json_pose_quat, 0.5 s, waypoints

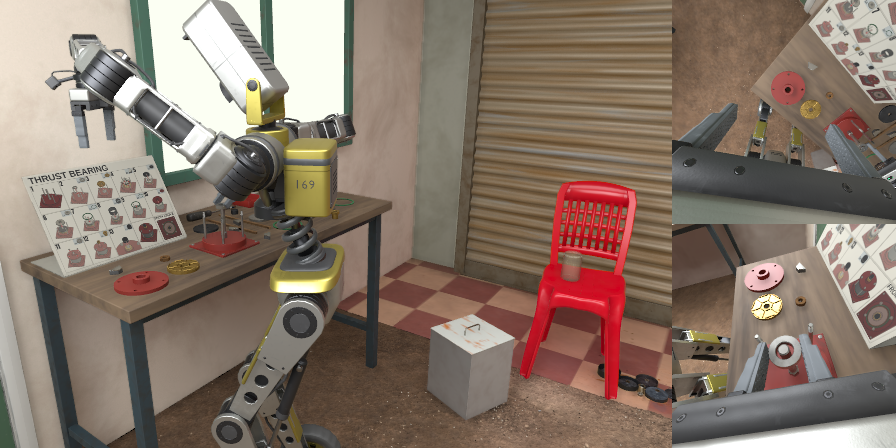R 266 -295 144, 40 70 -59, 87 -49 0, 38. L 445 58 395, 0 0 -100, 0 -100 0, 110. Base. Camera -274 1267 591, 11 -95 -31, -99 -11 0
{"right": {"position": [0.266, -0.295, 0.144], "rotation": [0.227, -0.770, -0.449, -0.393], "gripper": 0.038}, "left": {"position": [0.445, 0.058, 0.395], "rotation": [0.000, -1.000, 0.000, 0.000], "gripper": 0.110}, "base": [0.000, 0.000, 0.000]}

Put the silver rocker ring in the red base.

{"right": {"position": [0.266, -0.294, 0.065], "rotation": [0.226, -0.770, -0.449, -0.393], "gripper": 0.027}, "left": {"position": [0.445, 0.058, 0.394]}}
